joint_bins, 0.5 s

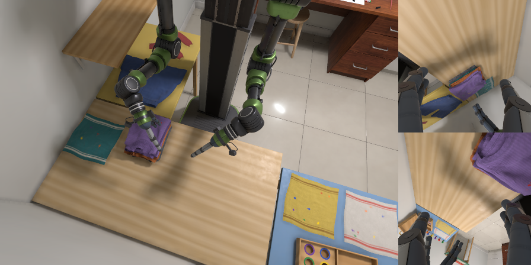R joints 1 -2 112 48 -68 148, 523 -88 263, 11 44 -89, -77 -53 -36, 126, tips 0 -75 146, 12 74 146, -12 74 146. L joints 6 -9 119 47 -65 149, 491 127 262, 18 -44 -88, 83 -42 37, 126, tips 0 75 146, 12 -74 146, -12 -74 146. Torso joints 726. Base. Camera 780 198 1081, -38 -14 -91, -37 93 1

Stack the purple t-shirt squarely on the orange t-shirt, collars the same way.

121 123 132 126 136 130 255 128 128 128 128 128 128 128 128 128 138 123 132 133 123 120 255 128 128 128 128 128 128 128 128 128 128 128 128 128
